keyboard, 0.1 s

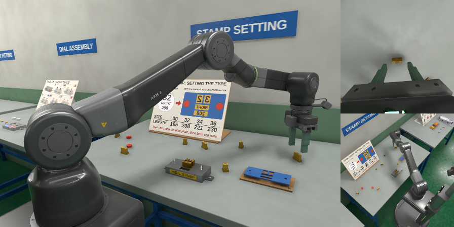R 442 333 759, 0 100 0, 11 0 -99, 57. Base. Camera 392, -1 24 97, 100 5 0

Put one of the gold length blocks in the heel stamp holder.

> f9
